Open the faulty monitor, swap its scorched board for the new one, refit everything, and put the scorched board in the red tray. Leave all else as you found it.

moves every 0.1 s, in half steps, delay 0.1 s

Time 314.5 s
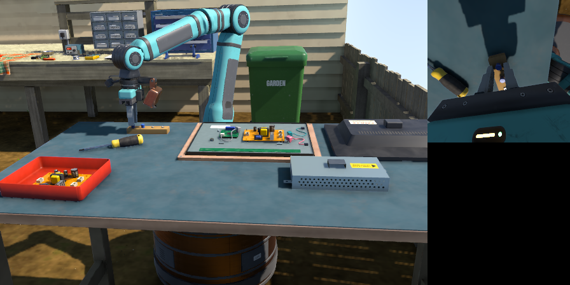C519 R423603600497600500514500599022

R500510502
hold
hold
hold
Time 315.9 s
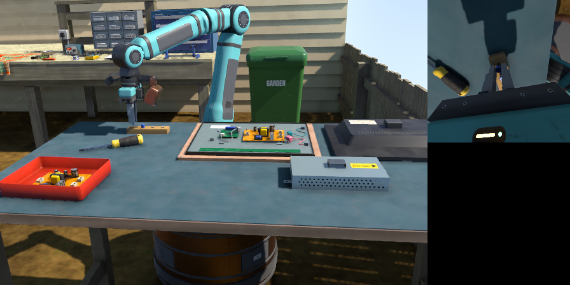C519 R424597600497600500514500599012

R593440459
R625462444
R640480436
R646490433
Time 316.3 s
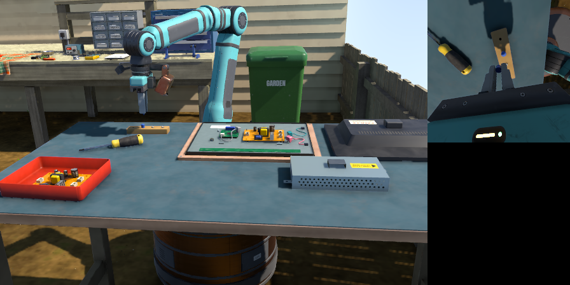C519 R440589592496600501514500599012

R648494435
R648496435
R648496433
R650498433
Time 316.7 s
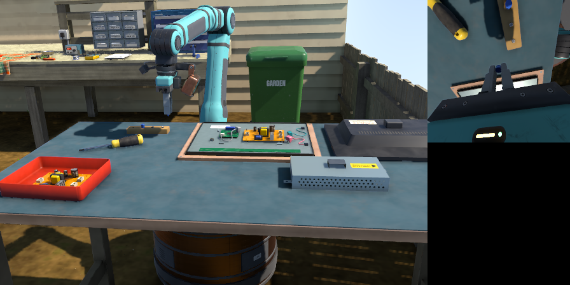C519 R463589581496600501514500599012

R654498430
R656498430
R658498429
R658496430
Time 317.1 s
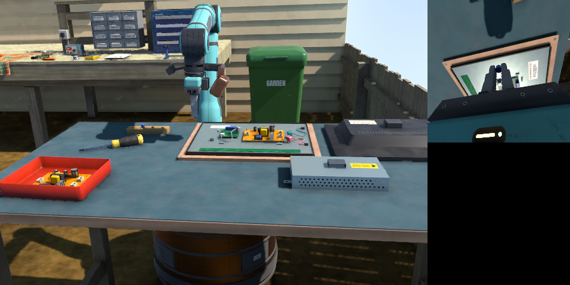C519 R487588570496600500514500599012

R658498429
R654500432
R646506435
R618526449
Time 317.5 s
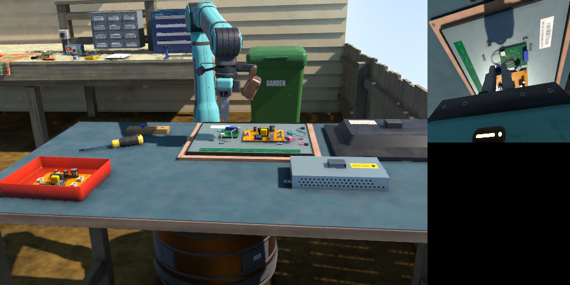C519 R511588559497600500514500599012

R580550467
R544560482
R519554493
R508538499
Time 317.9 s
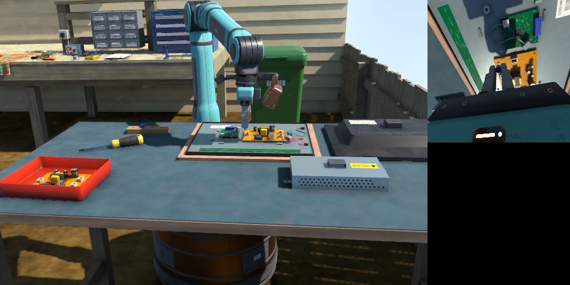C519 R521596554497600500514500599012

hold
hold
hold
hold
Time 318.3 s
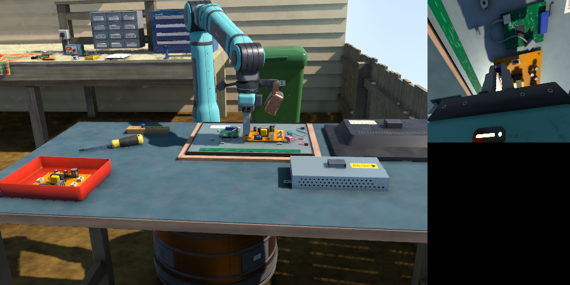C519 R522599554498600500514500599012

R498506500
R500514500500500502500
R500518500
R500516502
R498510502
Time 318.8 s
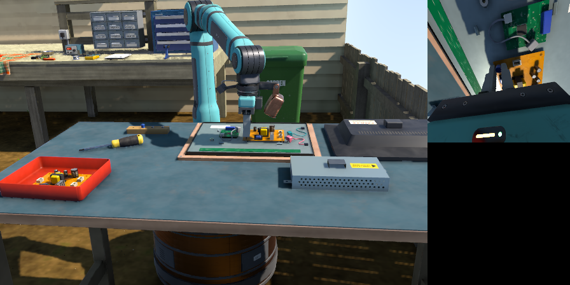C519 R522602554497600501514500599012

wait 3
R500498502
hold
hold
R500506502
R500512502
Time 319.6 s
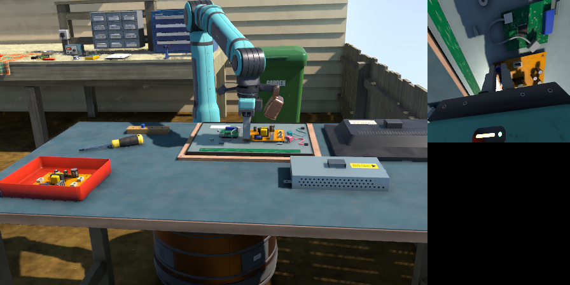C519 R521602554497600500514500599012

R500518502
R500522502
R500524502
R500520502
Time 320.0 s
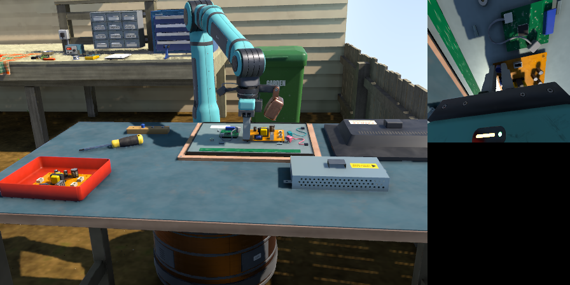C519 R521603554497600500514500599012

R500514502
R500506502
R500500502
R500496502
R500494502
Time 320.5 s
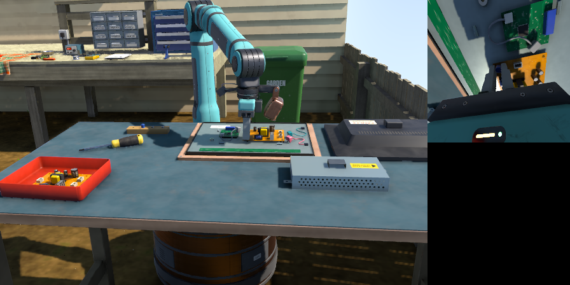C519 R521603554497600501514500599012

hold
hold
R500494502500500500510
R500494502500500500506
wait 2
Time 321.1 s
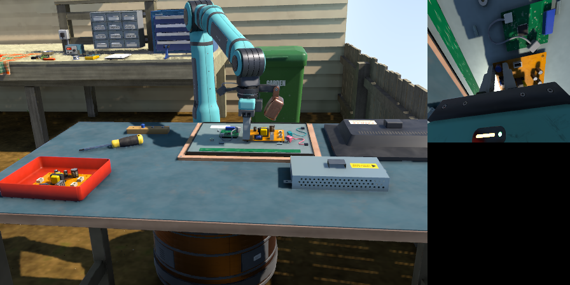C519 R521603554497600501514500599018

R500496502
R500484502
R498466502
R494440503
R485422508
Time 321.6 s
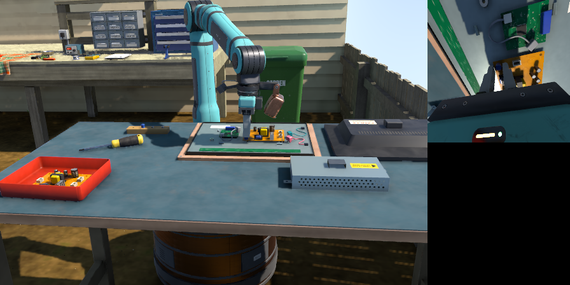C519 R521599554497600501514500599018

R449426527
R412442547500500500504
R376468564
R359488574
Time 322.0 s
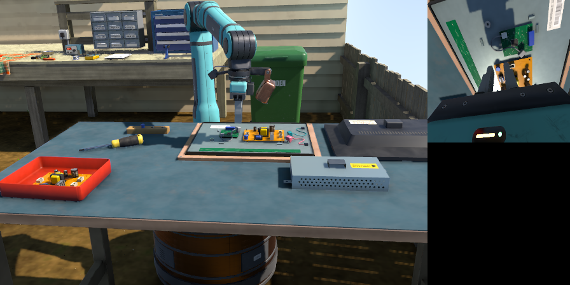C519 R510589560497600500514500599022

R349502577
R347506580
R345508580
R348508582
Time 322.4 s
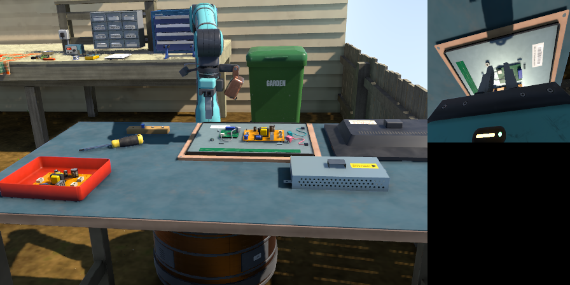C519 R487589571498600500514500599022

R349508579
R353510577
R357508574
R359508574
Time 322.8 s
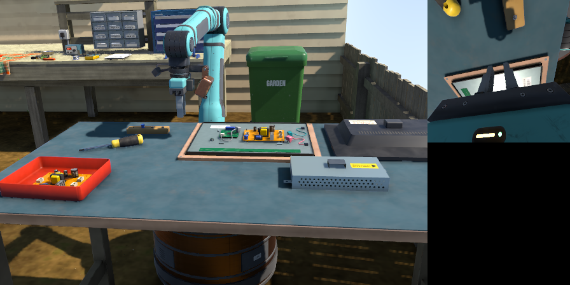C519 R463591583498600500514500599022

R359508574
R361510574
R374516566
R394526555
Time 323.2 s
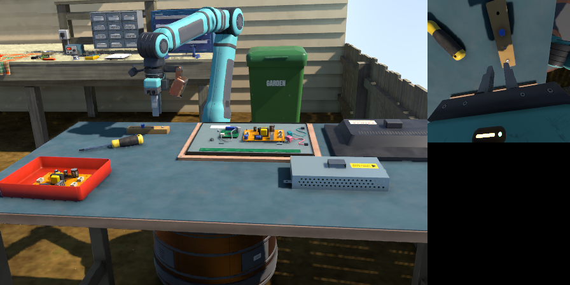C519 R442592594498600500514500599022

R425534539
R455538524
R480532513
hold
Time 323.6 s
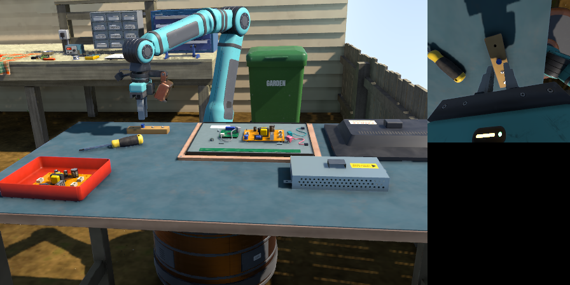C519 R432598599497600500514500599022

hold
hold
hold
R500500502
R500512502
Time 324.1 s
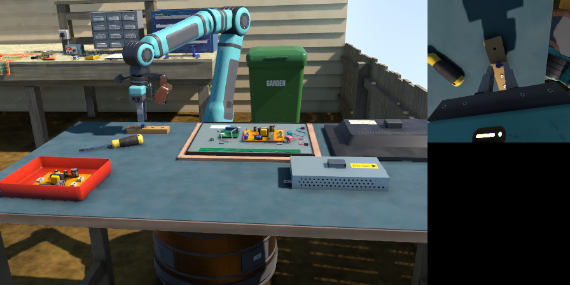C519 R432599599497600501514500599022

R500522502
R500530502
R500528502
R500520502
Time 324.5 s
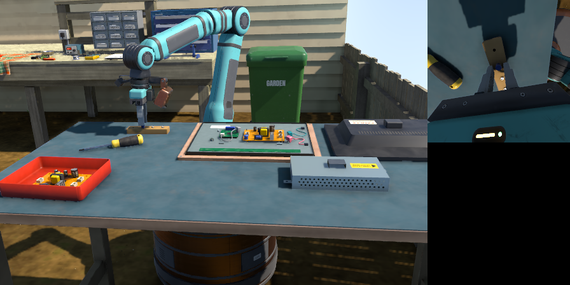C519 R432603599497600501514500599022

hold
hold
hold
hold
R500498502500500500478
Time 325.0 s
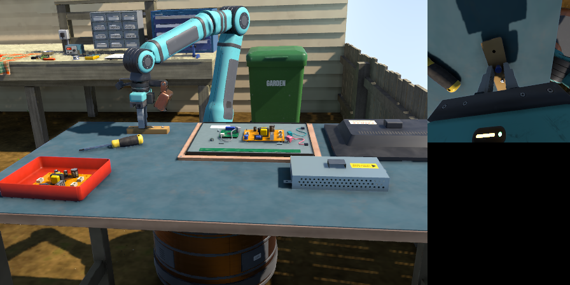C519 R432605599496600501514500599022

hold
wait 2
R500496502
R500482502
R500464500
